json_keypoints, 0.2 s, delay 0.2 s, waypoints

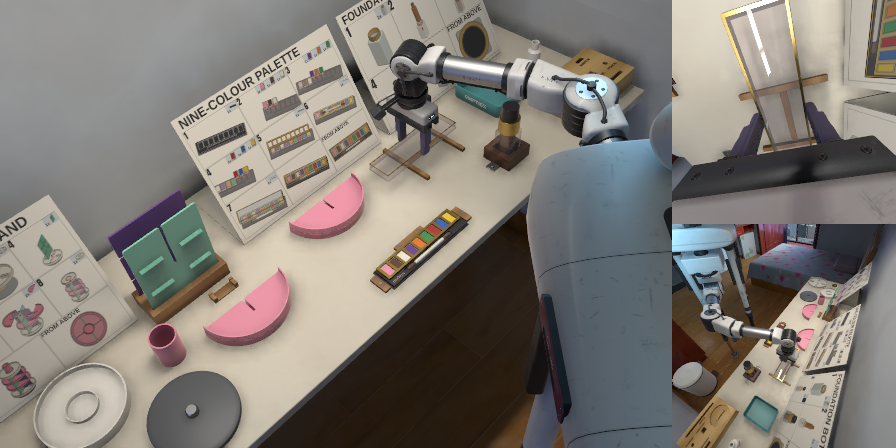R 785 342 836, 1 -1 -100, 70 71 0, 59. Base. Camera -368 348 1909, 65 11 -75, 4 -99 -11
{"arm": {"points": [784.5, 343.0, 956.5, 757.5, 313.9, 836.5, 813.0, 370.4, 836.4]}, "base": [0.0, 0.0, 0.000]}

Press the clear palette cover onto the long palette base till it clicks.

{"arm": {"points": [683.5, 340.1, 963.8, 659.6, 315.3, 843.7, 708.2, 364.8, 843.8]}, "base": [0.1, -0.8, 0.000]}
